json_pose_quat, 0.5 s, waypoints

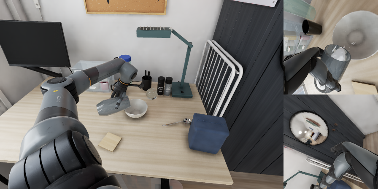R 579 -63 371, 37 93 -7, 89 -38 -24, 96, tips 17 -13 122, 29 106 124, 6 107 125, -18 107 121. L 379 628 112, -65 -21 -73, -33 -79 51, 86, tips 16 6 124, 28 -98 126, 6 -96 126, -17 -95 122. Camera 106 68 651, 51 61 -61, 77 -64 0
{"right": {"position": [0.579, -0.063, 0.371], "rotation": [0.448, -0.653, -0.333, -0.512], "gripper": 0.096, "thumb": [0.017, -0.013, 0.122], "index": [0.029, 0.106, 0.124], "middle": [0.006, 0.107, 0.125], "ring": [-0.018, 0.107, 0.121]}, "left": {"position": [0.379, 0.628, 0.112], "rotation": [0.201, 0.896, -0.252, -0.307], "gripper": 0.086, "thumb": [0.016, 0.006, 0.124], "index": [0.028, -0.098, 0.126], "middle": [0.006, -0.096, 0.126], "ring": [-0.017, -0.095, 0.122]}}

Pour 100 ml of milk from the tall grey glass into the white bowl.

{"right": {"position": [0.578, -0.063, 0.371]}, "left": {"position": [0.382, 0.627, 0.116], "rotation": [0.199, 0.889, -0.244, -0.334], "gripper": 0.071, "thumb": [0.015, -0.019, 0.127], "index": [0.031, -0.088, 0.128], "middle": [0.005, -0.082, 0.125], "ring": [-0.019, -0.089, 0.122]}}
